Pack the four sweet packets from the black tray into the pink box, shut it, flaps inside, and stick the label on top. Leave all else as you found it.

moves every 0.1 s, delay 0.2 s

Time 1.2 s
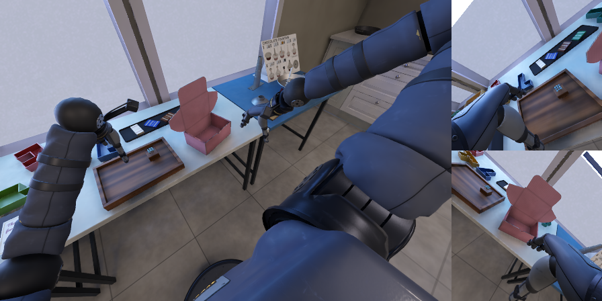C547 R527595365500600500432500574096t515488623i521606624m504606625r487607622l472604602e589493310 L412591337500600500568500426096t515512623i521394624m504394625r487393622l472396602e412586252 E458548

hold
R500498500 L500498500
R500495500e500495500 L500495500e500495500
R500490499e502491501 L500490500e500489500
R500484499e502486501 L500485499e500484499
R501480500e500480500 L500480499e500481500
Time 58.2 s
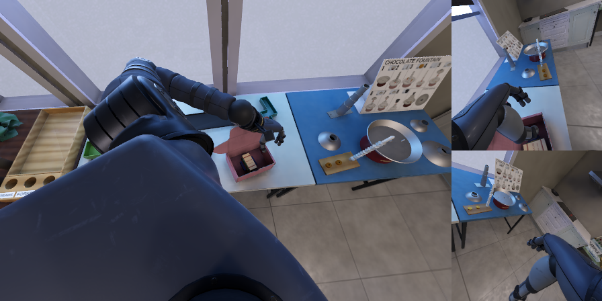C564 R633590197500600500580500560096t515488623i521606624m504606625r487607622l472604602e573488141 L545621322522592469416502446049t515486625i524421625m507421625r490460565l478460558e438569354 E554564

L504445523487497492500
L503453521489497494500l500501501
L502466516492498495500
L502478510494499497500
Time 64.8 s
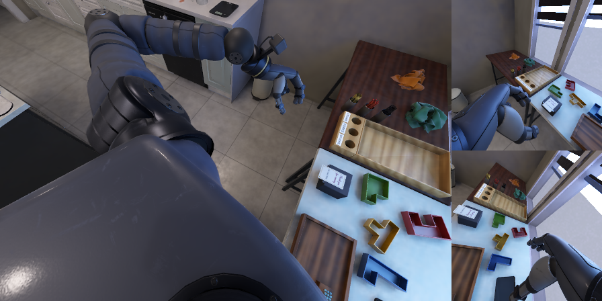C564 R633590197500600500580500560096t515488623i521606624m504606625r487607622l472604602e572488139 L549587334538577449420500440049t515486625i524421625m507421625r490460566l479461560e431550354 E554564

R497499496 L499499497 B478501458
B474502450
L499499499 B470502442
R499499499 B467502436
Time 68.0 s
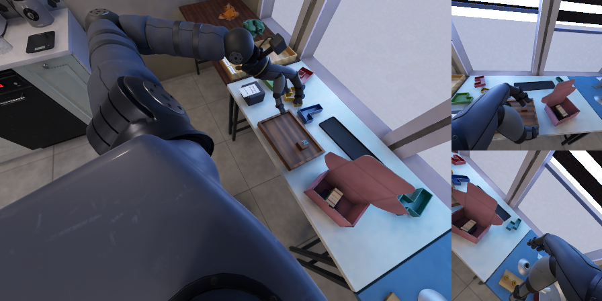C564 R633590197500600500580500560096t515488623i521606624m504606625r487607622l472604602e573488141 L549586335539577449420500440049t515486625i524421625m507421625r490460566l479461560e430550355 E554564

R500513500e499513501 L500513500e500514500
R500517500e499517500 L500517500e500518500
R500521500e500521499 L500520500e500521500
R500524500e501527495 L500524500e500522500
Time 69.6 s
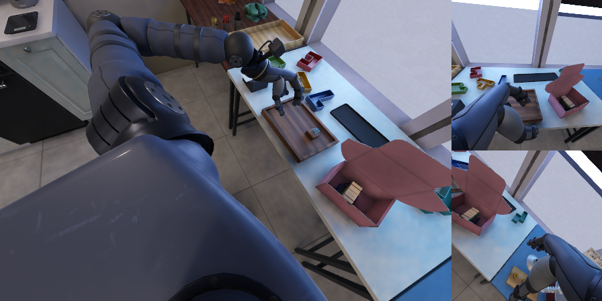C564 R634592197500600500580500560096t515488623i521606624m504606625r487607622l472604602e574492138 L549588335539577449420500440049t515486625i524421625m507421625r490460566l479461560e430552355 E554564

R500522500e500522500 L500522500e500522500
R500522500e500523499 L500522500e500522500
R500522500e500522499 L500522500e500522500
R500521500e500521500 L500521500e500521500
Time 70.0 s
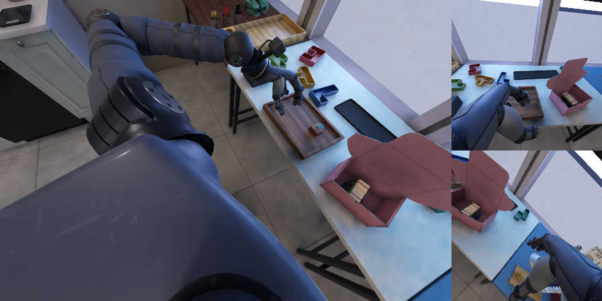C564 R634592197500600500580500560096t515488623i521606624m504606625r487607622l472604602e574491138 L549588335539577449420500440049t515486625i524421625m507421625r490460566l479461560e430550355 E554564

R500521500e500521500 L500521500e500521500
R500520500e500520501 L500520500e500521500
R500519500e499519501 L500519500e500521500
R499520500e499519501 L500520500e500521500
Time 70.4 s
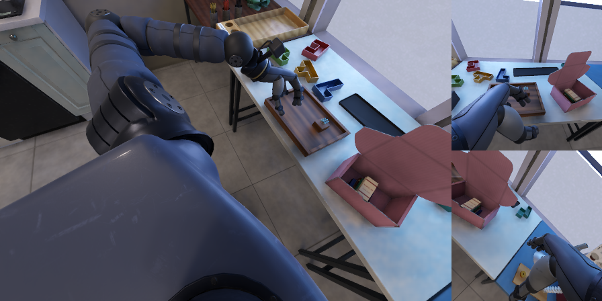C564 R634592197500600500580500560096t515488623i521606624m504606625r487607622l472604602e574492138 L549588335539577449420500440049t515486625i524421625m507421625r490460566l479461560e431552355 E554564

R499521500e500521500 L500521500e500521500
R500521500e501522499 L500521500e500521500
R500520500e500520500 L500519500e500520500
R500519500e499518502 L500519500e500519500
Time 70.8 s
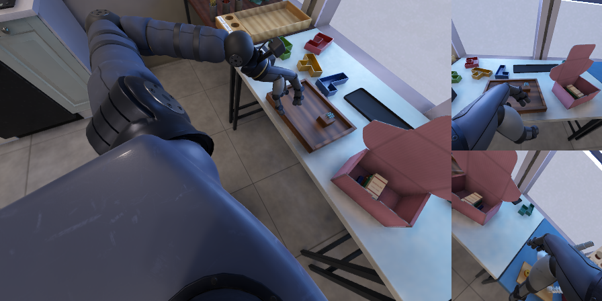C564 R633592197500600500580500560096t515488623i521606624m504606625r487607622l472604602e574492138 L549588335539577449420500440049t515486625i524421625m507421625r490460566l479461560e431552355 E554564

R500517500e498514506 L500517500e500520500
R500513500e498509509 L500513500e500518500
R500509500e499506506 L499509500e500512500
Re500504501 L500505500
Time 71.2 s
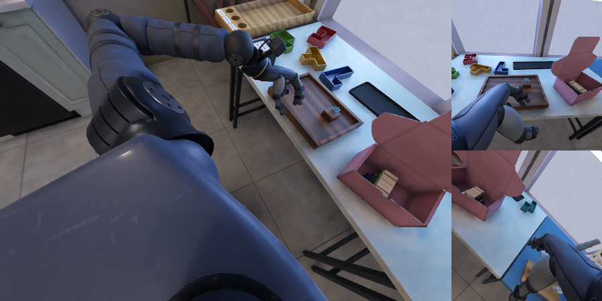C564 R633591197500600500580500560096t515488623i521606624m504606625r487607622l472604602e573489141 L549587335539577449420500440049t515486625i524421625m507421625r490460566l479461560e431551355 E554564

L500502499
R500501499
hold
hold
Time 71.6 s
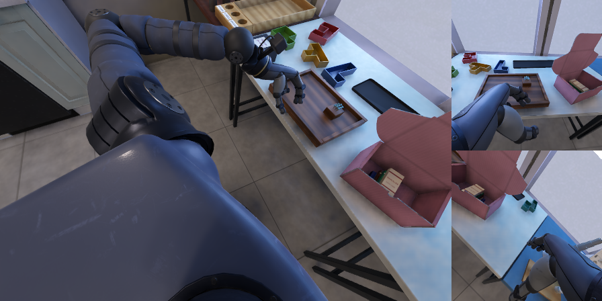C564 R633590197500600500580500560096t515488623i521606624m504606625r487607622l472604602e573488141 L549586335539577449420500440049t515486625i524421625m507421625r490460566l479461560e431550355 E554564

hold
E490496
E466484
E433469
E400454
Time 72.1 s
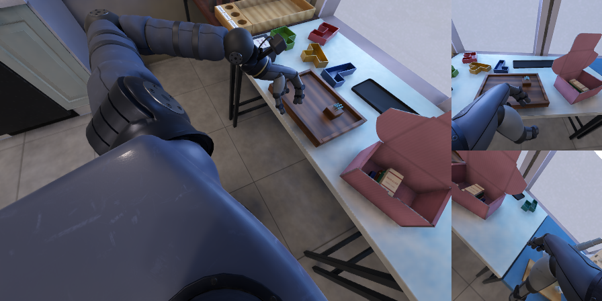C563 R634590200500600500579500562096t515488623i521606624m504606625r487607622l472604602e575488142 L547587335540577450422500438049t515486625i524421625m507421625r490460566l479461560e428550353 E552564

E378443
E370439
E378443
E401454
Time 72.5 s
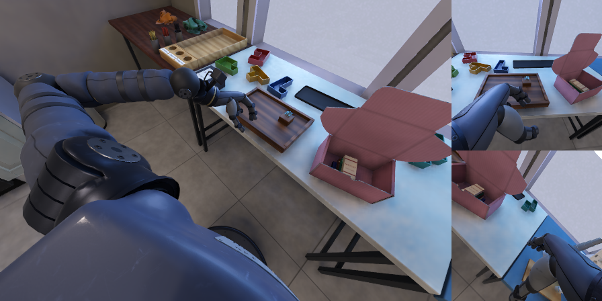C552 R637594253500600500546500589096t515488623i521606624m504606625r487607622l472604602e607492176 L502590341557577470454500411049t515486625i524421625m507421625r490460566l479461560e386554308 E528552

E436470
hold
hold
hold
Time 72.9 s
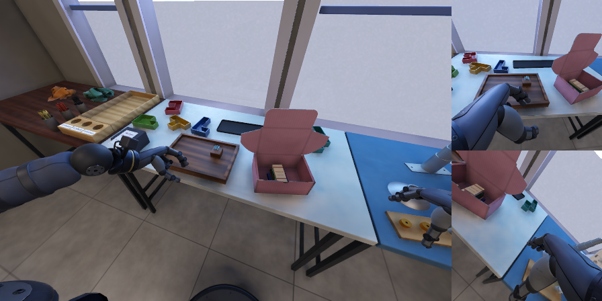C541 R618598301500600500507500600096t515488623i521606624m504606625r487607622l472604602e620496219 L459594329564577495493500400049t515486625i524421625m507421625r490460566l479461560e365558253 E505542

hold
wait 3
Lt500502500i500497501m500499500
Lt500509501i499489502m499493501r500502510l501501503
Lt500518500i498480500m499483501r499493535l501501520
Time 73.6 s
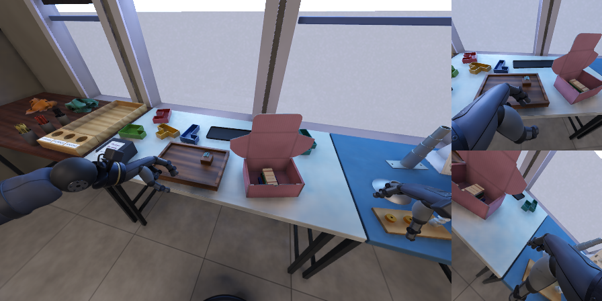C540 R616598304500600500505500600096t515488623i521606624m504606625r487607622l472604602e621496221 L456594327564577497495500400050t515486625i524421626m507421625r490460566l479461560e365558249 E504541

Lt500523498i498480498m498477500r495462553l498482543
Lt500518498i498487498m498480499r498437543l493446542
Li499492498r499442519l491436521
Lr501473502l495455499
